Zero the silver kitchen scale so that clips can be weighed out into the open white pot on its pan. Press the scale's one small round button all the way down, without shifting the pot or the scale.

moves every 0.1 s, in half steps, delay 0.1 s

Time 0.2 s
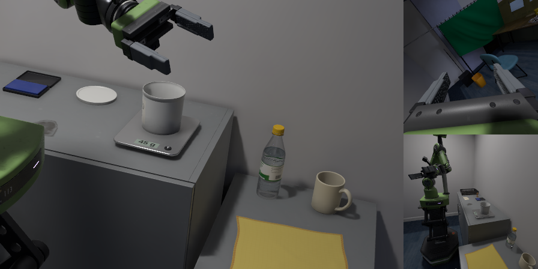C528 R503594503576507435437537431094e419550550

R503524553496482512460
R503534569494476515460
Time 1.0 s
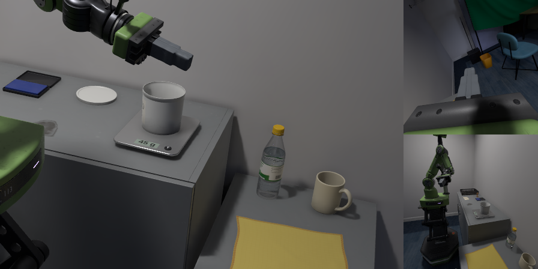C528 R504613533590523464460517410000e416552556

R492564580493468521500
R492566580493468521500
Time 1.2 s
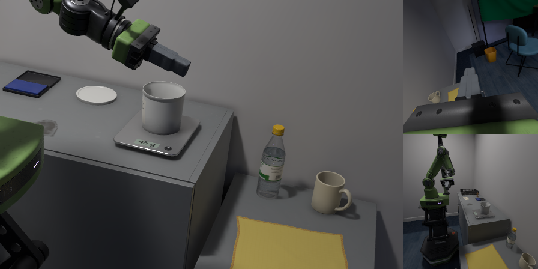C528 R504619542592529474469512406000e416553558

R490568577493468521500
R490568577493468521500e507516521
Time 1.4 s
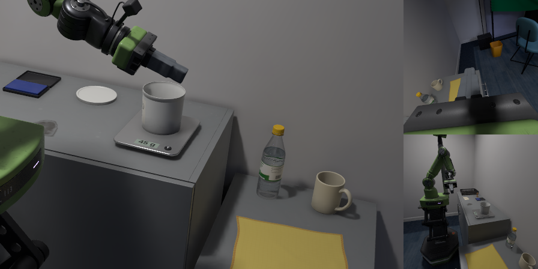C528 R503627550592536483479507402000e417554560

R488570575493468521500
R486570575493468521500
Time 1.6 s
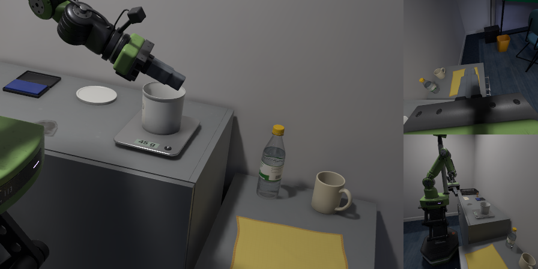C528 R502634558590542493490504401000e418556562

R487572573493468521500
R489572571493468521500
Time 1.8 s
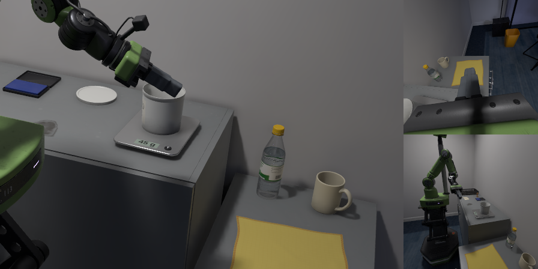C528 R501642566587549501501500400000e419558564

R489574569493468521500
R489574569493468521500
